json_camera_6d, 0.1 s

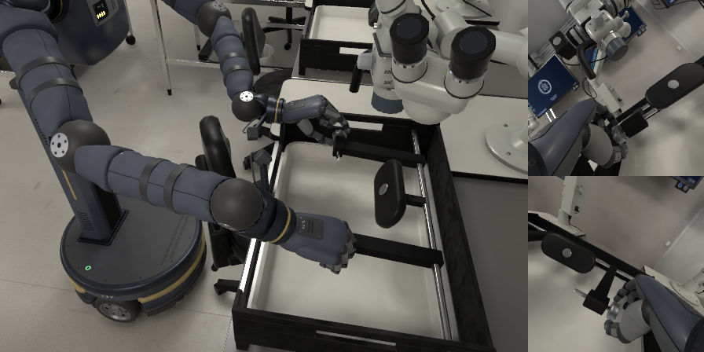R 116 133 704, 27 58 77, 96 -7 -29, 22, tips 15 21 124, 15 72 125, 6 44 73, -10 41 64, -21 40 57. L 171 -95 957, 75 56 34, -64 49 59, 22, tips 15 -21 124, 15 -73 125, 7 -43 73, -9 -40 66, -21 -39 59. Camera 698, 0 -74 -67
{"right": {"position": [0.116, 0.133, 0.704], "rotation": [0.113, -0.815, 0.569, 0.956, -0.067, -0.285], "gripper": 0.022, "thumb": [0.015, 0.021, 0.124], "index": [0.015, 0.072, 0.125], "middle": [0.006, 0.044, 0.073], "ring": [-0.010, 0.041, 0.064], "little": [-0.021, 0.040, 0.057]}, "left": {"position": [0.171, -0.095, 0.957], "rotation": [-0.167, 0.664, -0.729, -0.635, 0.493, 0.595], "gripper": 0.022, "thumb": [0.015, -0.021, 0.124], "index": [0.015, -0.073, 0.125], "middle": [0.007, -0.043, 0.073], "ring": [-0.009, -0.040, 0.066], "little": [-0.021, -0.039, 0.059]}}

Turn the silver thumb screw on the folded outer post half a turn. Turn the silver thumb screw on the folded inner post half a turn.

{"right": {"position": [0.116, 0.133, 0.704], "rotation": [0.112, -0.815, 0.568, 0.956, -0.068, -0.286], "gripper": 0.020, "thumb": [0.015, 0.024, 0.124], "index": [0.015, 0.069, 0.125], "middle": [0.006, 0.044, 0.074], "ring": [-0.010, 0.041, 0.066], "little": [-0.022, 0.040, 0.059]}, "left": {"position": [0.171, -0.095, 0.957], "rotation": [-0.167, 0.664, -0.729, -0.636, 0.492, 0.594], "gripper": 0.021, "thumb": [0.015, -0.023, 0.124], "index": [0.015, -0.070, 0.125], "middle": [0.007, -0.043, 0.073], "ring": [-0.010, -0.040, 0.066], "little": [-0.021, -0.039, 0.059]}}
